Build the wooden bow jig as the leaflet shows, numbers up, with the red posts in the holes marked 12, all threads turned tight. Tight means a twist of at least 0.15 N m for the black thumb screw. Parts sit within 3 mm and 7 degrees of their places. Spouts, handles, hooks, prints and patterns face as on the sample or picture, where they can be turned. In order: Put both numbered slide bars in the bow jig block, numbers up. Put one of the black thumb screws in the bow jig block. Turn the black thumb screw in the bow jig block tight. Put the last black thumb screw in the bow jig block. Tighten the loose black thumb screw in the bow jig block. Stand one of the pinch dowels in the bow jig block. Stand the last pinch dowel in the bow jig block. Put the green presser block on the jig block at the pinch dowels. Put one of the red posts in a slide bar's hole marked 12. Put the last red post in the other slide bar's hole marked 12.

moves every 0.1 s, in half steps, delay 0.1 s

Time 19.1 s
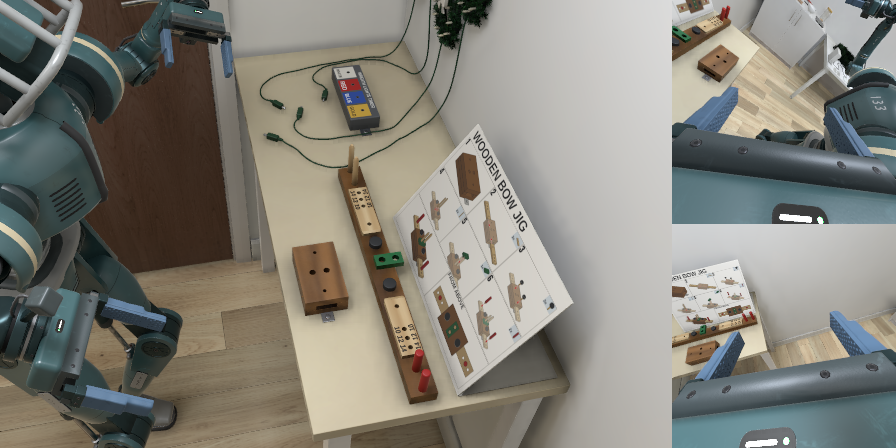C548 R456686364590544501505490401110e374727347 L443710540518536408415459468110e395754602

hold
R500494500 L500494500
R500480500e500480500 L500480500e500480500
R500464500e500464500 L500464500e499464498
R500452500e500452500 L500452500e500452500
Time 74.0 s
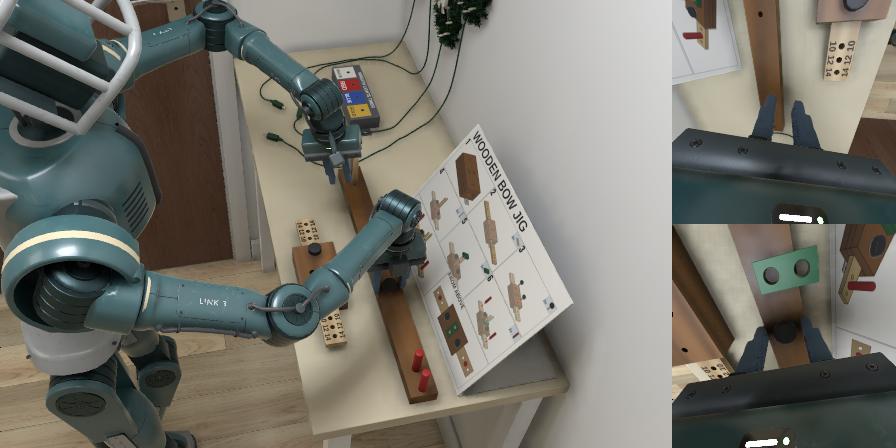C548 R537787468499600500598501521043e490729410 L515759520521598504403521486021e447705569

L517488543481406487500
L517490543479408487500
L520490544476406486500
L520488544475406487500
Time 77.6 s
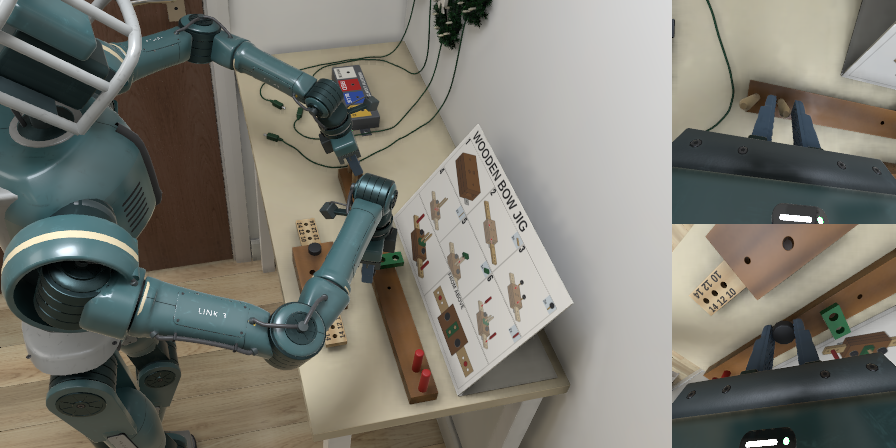C548 R523774465500600500499500600025e493725397 L523774542535593507523499403021e438717573

R443502490500402500500e499498470
R445502490501404502500e498498470
R446502491499406503500e498496477
R450504492498412501500
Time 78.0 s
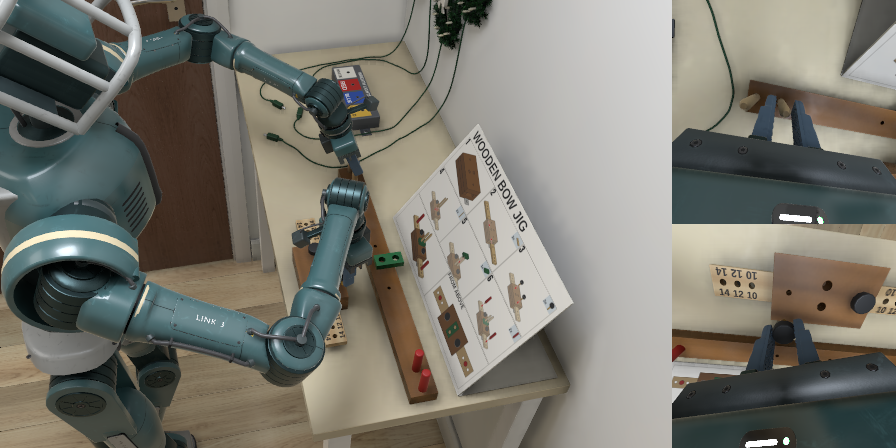C548 R511775463500600500434500575025e492725391 L523774542535593508523499403021e438716573

R464508494500436500500
R479508496500464500500
R491506500500486500500
R500502500500496500500
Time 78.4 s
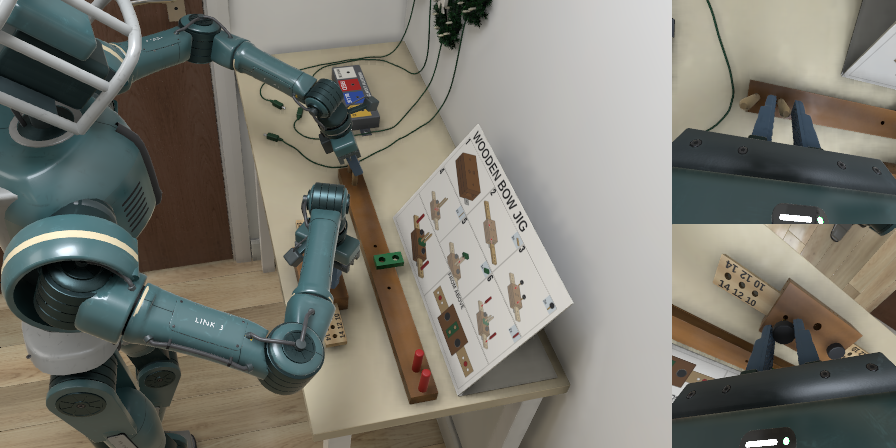C548 R506776463500600500413500550025e492724389 L523774542535593508523499403021e438716573

hold
hold
R500502500
R498506501
R498508501
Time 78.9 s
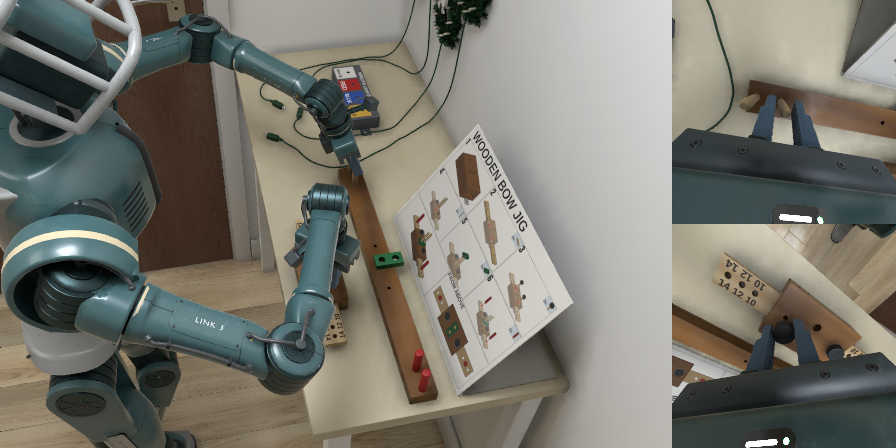C548 R506777463500600500413500550025e492725389 L523774542535593508523499403021e438716573

R498508501
R498510501
R500510500
R500506500
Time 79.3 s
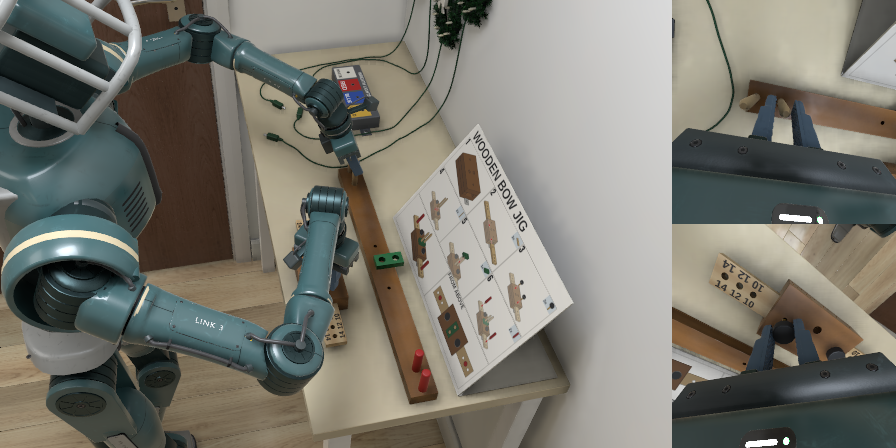C548 R506779463500600500413500550025e492725389 L523774542535593508523499403021e438716573

hold
hold
R500508500 L500500500502500499496
R500514500 L500500500502500499479
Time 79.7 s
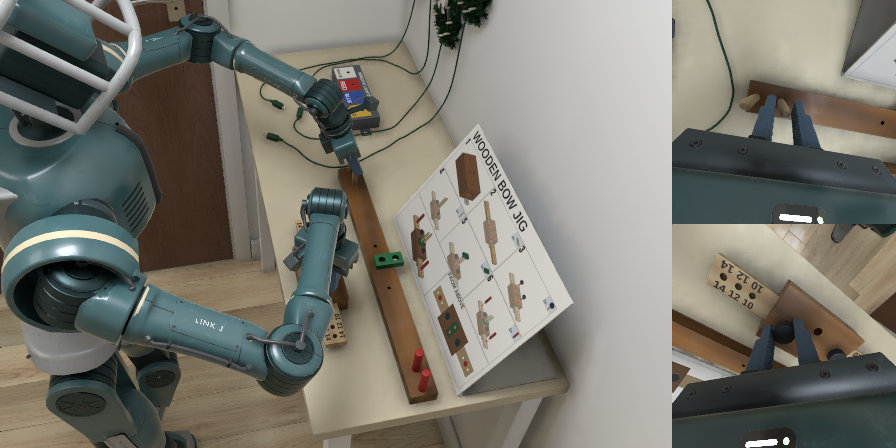C548 R506780463500600500413500550025e492726389 L523774542535593508523500403021e438716573

R500518500
R501516502500506500500
R500510500500544500500
R502504499502586499500
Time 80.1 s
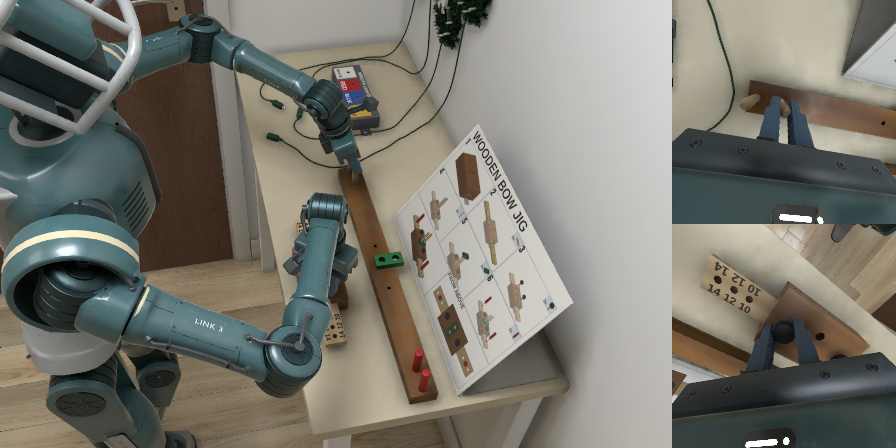C548 R505783463500600500426500567025e491727389 L523774542535593508523500403011e438716573

R502502499502606499500e488528503
R502502499500610500500
R502502499500612500500
R502502499500610500500 L500498500
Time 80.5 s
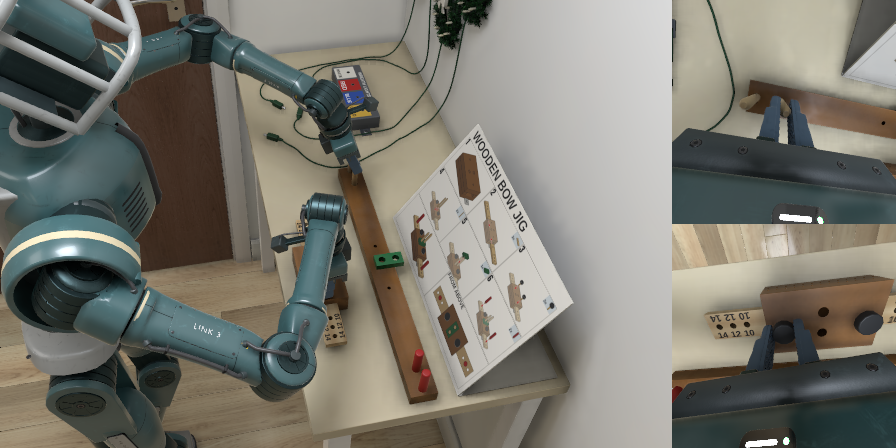C548 R505783463500600500487500599025e489733390 L523774542535593508523500403011e438717573

R502504499500612500500 L500490500
R502504499502610499500e483530506 L502476499
R502504499502610499500 L503462501
R502504499500612500500 L503452501
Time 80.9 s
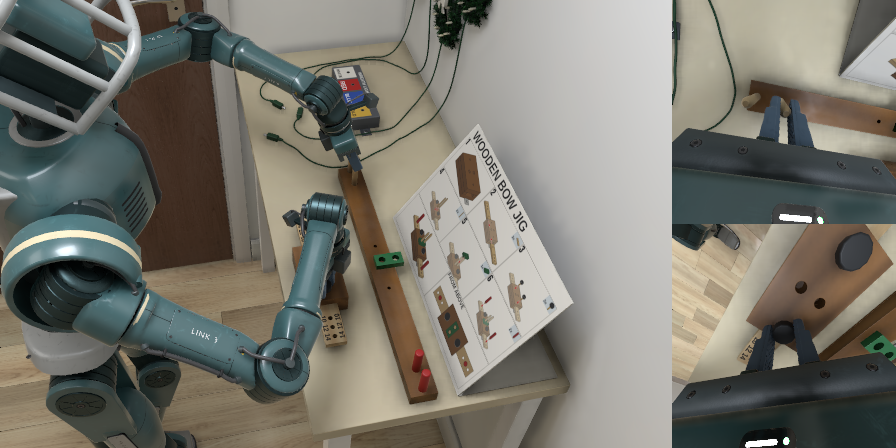C548 R505783463500600500563500578025e486738391 L523769542535593508523500403011e439715573

R502504499500610500500e493512503 L500450500
R502504499502610499500 L500450500
R502504499500610500500e499502498 L501460502
R502504499500612500500 L503470501
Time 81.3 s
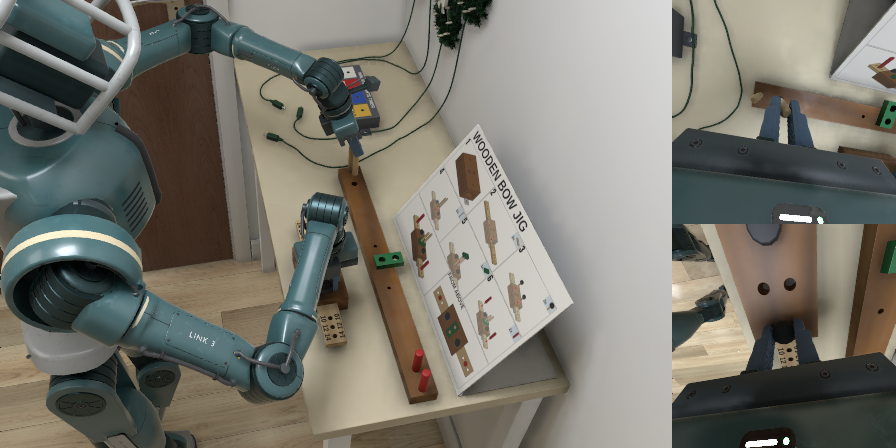C548 R505783463500600500600500508025e485740392 L523759542535593508522500403011e439711574

R502504499500610500500e499500498 L502484499501500502500
R502504499500608500500e501498497
R502504499500612500500e503496497
R502504499500612500500
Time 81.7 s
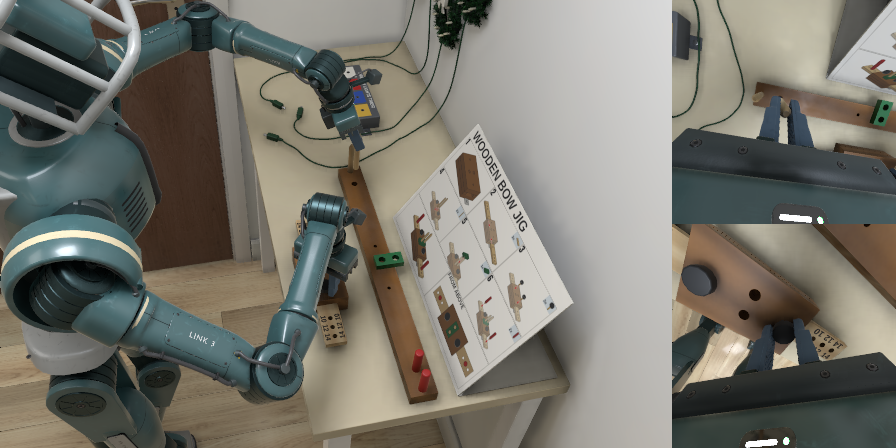C548 R505783463500600500574500433025e485740392 L523757542535593508522500403011e439710574

R502504499500610500500e499500498
R502504499500612500500
R502504499500610500500e500500500
R502504499500610500500e503494497
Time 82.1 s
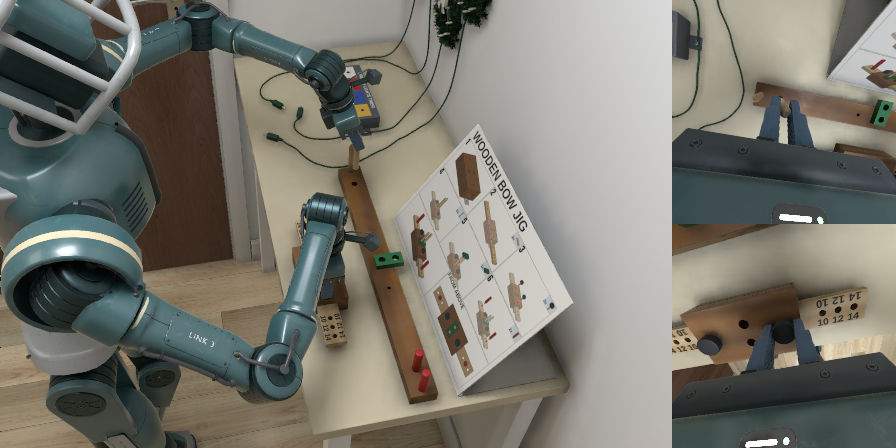C548 R505783463500600500503500400025e484741392 L523757542535593508522500403011e439710574

R502504499500610500500e501498497
R502504499500610500500e500500500
R502504499500610500500e498504501
R502504499500612500500
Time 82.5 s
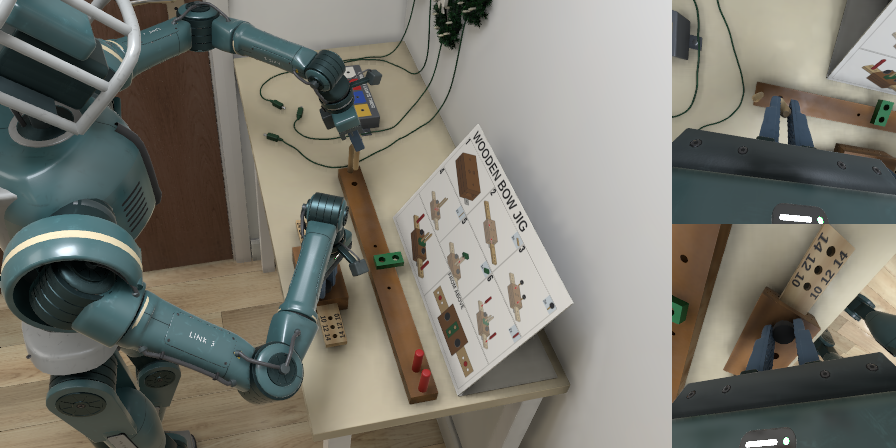C548 R505783463500600500430500429025e484740392 L523757542535593508522500403011e439710574

R502504499500610500500
R502504499500604500510
R502504499500566500500
hold
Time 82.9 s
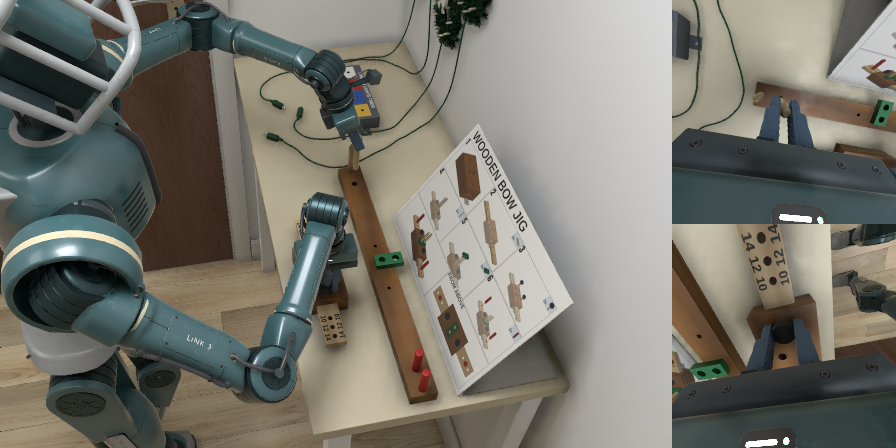C548 R506783463500600500401500490034e481745394 L523757542535593508522500403011e439710574

R500500500
hold
R500498500500500500500
hold
R500500500
hold
R500500500500492500500
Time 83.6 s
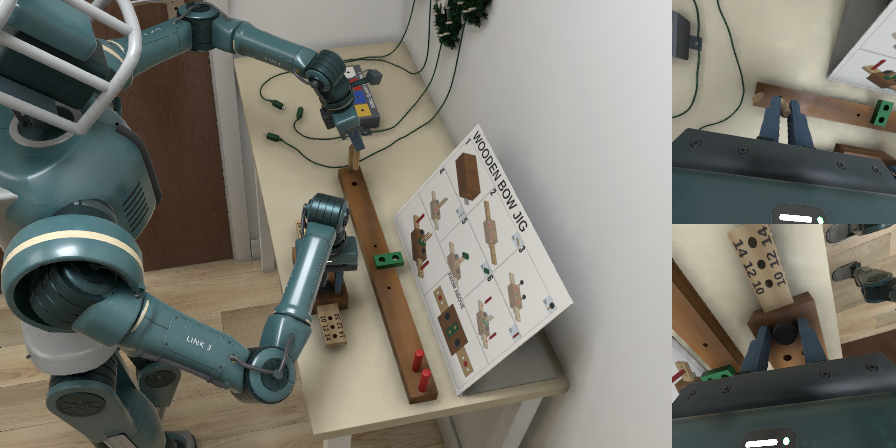C548 R506783463500600500400500491035e481745394 L523757542535593508522500403011e439710574

R500500500500454500500
R500500500500414500500
R500500500500394500500
R500500500500390500500
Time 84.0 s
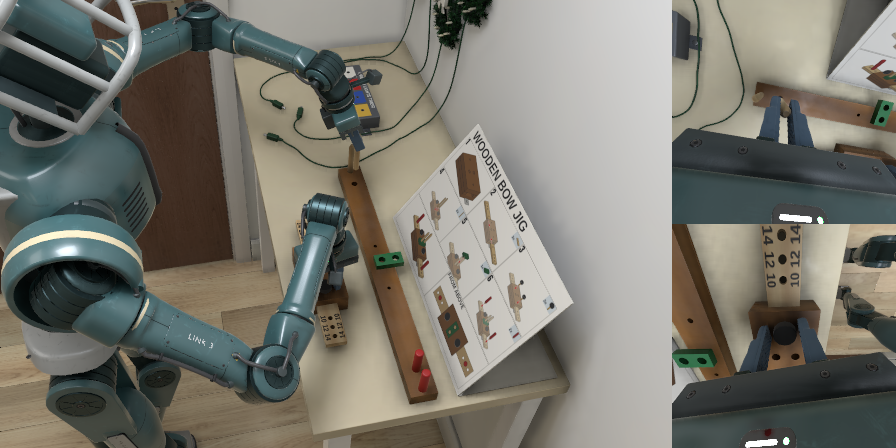C548 R506783463500600500418500442035e484741392 L523757542535593508522500403011e439710574

R501500502500390500500
R500500500500390500500
R500500500500390500500
R498498501500390500500
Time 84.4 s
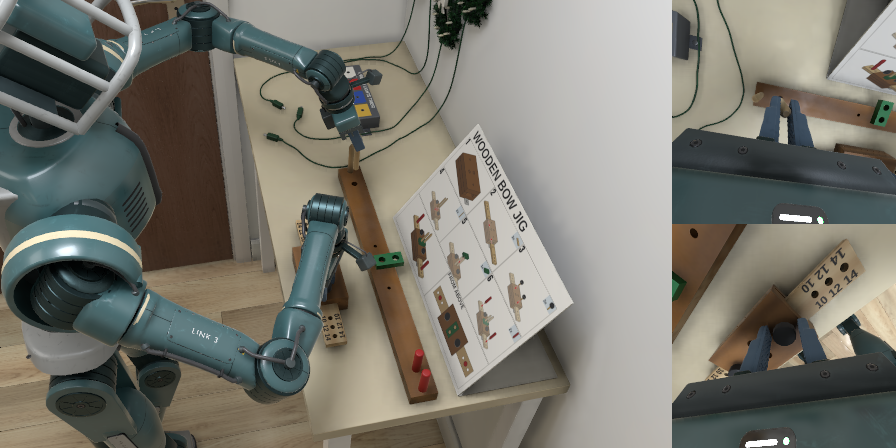C548 R506783463500600500485500401035e487735390 L523757542535593508522500403011e439710574

R500498500500390500500
R500500500500388500500
R500500500500390500500
R501500502500390500500
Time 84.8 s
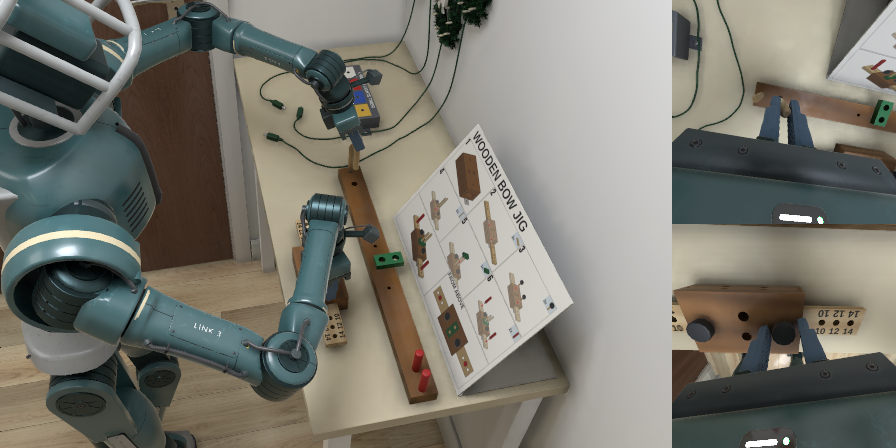C548 R506783463500600500562500421035e490730389 L523757542535593508522500403011e439710574

R501500502500390500500
R500500500500388500500
R500500500500388500500
R500500500500390500500
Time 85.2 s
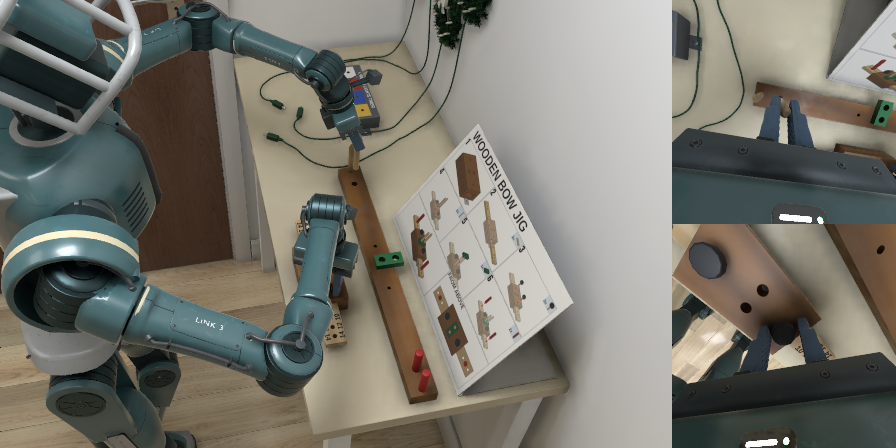C548 R506783463500600500600500492035e492725389 L523757542535593508522500403011e439710574

R498500501500392500500
R500498500500390500500
R500500500498390501500
R500500500500388500500
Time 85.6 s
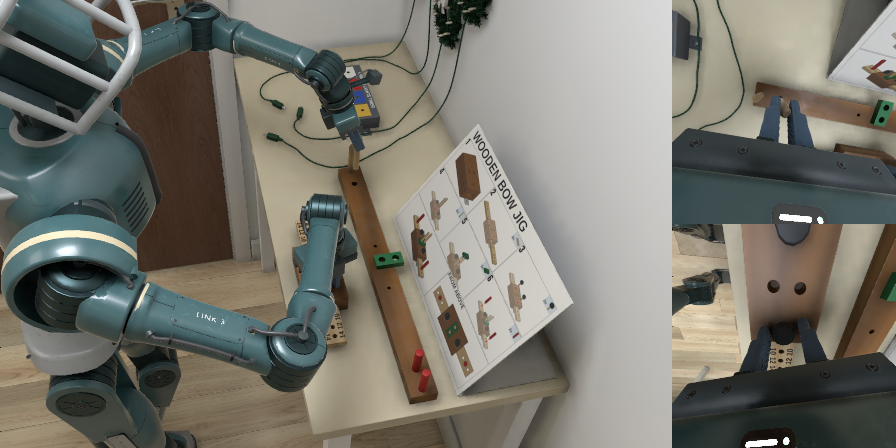C548 R506783463500600500575500566035e494721389 L523757542535593508522500403011e439710574

R498500501500388500500
R500498500500390500500
R500500500500390500500
R500500500500390500500
